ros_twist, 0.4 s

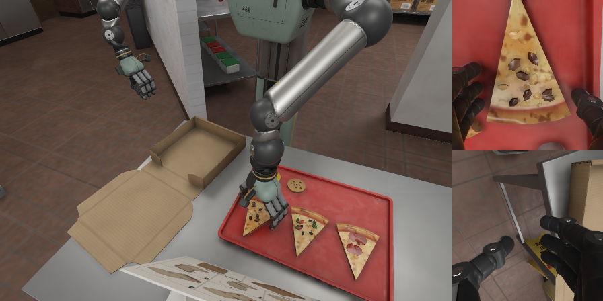R 478 -313 1016, 1 43 -90, 1 90 43, 29, tips 0 -25 145, 23 23 146, 0 22 146, -23 22 147. L 623 307 904, 0 0 -100, -13 -99 0, 101, tips 0 60 145, 23 -59 147, 0 -59 147, -23 -58 147. Base. Camera 1025 495 1526, -59 -45 -67, -58 81 -3

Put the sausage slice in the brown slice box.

right_twist: {linear: {x: 0.000, y: 0.000, z: 0.000}, angular: {x: 0.00, y: 0.00, z: 0.00}}
right_gripper: {position: 0.030}
right_thumb: {thumb_x: 0.000, thumb_y: 0.000, thumb_z: 0.000}
right_index: {index_x: 0.000, index_y: 0.000, index_z: 0.000}
right_middle: {middle_x: 0.000, middle_y: 0.000, middle_z: 0.000}
right_ring: {ring_x: 0.000, ring_y: 0.000, ring_z: 0.000}
left_twist: {linear: {x: 0.001, y: -0.001, z: 0.000}, angular: {x: 0.00, y: 0.00, z: 0.00}}
left_gripper: {position: 0.086}
left_thumb: {thumb_x: 0.000, thumb_y: -0.027, thumb_z: 0.000}
left_index: {index_x: 0.000, index_y: 0.023, index_z: 0.000}
left_middle: {middle_x: 0.000, middle_y: 0.020, middle_z: 0.000}
left_ring: {ring_x: 0.000, ring_y: 0.023, ring_z: 0.000}
cmd_vel: {linear: {x: 0.000, y: 0.000}, angular: {z: 0.000}}
